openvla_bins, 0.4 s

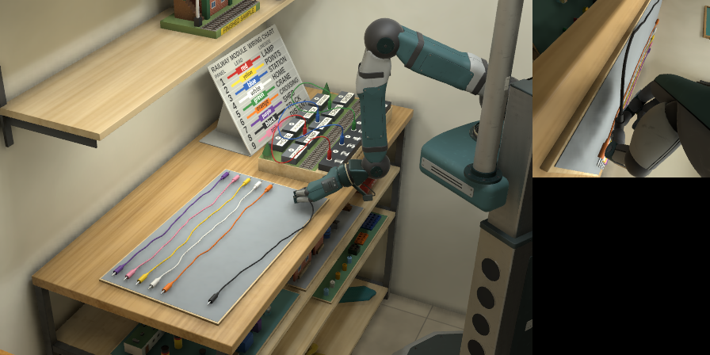R 90 47 2321, -61 13 79, -71 36 -61, 1, tips 18 34 106, 18 57 108, 6 44 68. Base. Camera 2102, 0 -85 -52

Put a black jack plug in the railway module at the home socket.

126 82 128 71 163 149 1 127 126 129 127 130 129 128 128 127 128 128 128
